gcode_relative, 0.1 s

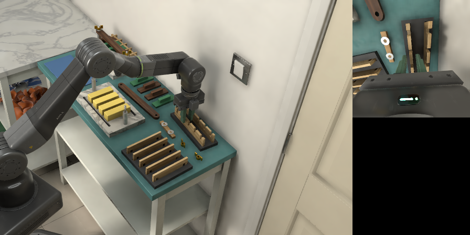R 670 -298 55, 0 0 -100, 92 -39 0, 24. Base. Camera -471 -981 1234, 63 40 -66, 59 -80 7

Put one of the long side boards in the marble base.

G91 G1 X-0.2 Y0.9 Z-0.4 A0.1 B0.1 C0.0 S0.0
